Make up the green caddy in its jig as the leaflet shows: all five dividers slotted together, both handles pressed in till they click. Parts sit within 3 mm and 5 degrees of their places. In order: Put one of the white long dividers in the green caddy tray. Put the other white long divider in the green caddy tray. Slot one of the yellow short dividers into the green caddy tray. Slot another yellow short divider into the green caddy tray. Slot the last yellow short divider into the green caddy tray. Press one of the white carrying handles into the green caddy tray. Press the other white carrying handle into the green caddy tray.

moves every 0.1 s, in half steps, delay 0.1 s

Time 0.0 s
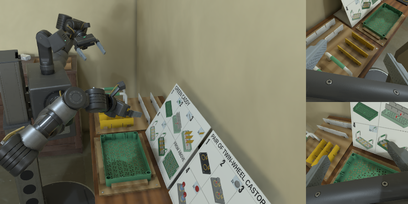C526 R481641518548550572578514439110e403637431 L430621627559558444427509432110e387606724

hold
B498500496
B493500484
B485500468
R495498495 B477501451
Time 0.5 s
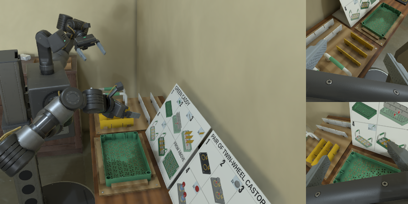C526 R477641513551550570576514436110e395637429 L430622624557558442424509435110e390606722

L495498495 B471502439
B468502430
B466502428
R500500502 L502500502 B465502427
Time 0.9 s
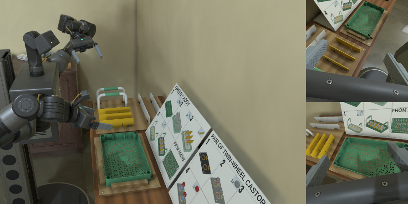C526 R446641486565549558560514421110e354637423 L424622605543558431412509453110e405606711

B466502428
B471502437
B475501448
B481501461
